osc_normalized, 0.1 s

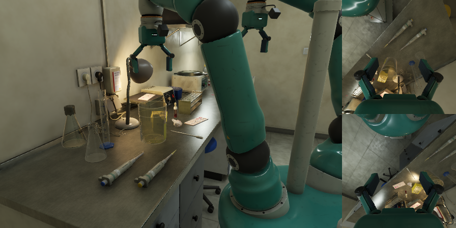R 303 16 1298, 0 0 -100, 0 100 0, 96. L 324 370 1248, 0 0 -100, 0 100 0, 96. Camera -384 580 1343, 89 -34 -30, -36 -93 -1

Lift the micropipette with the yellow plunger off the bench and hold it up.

[0.000, 0.000, 0.000, 0.000, 0.000, 0.000, -1.00, -0.001, 0.000, 0.000, 0.000, 0.000, 0.000, -0.17]
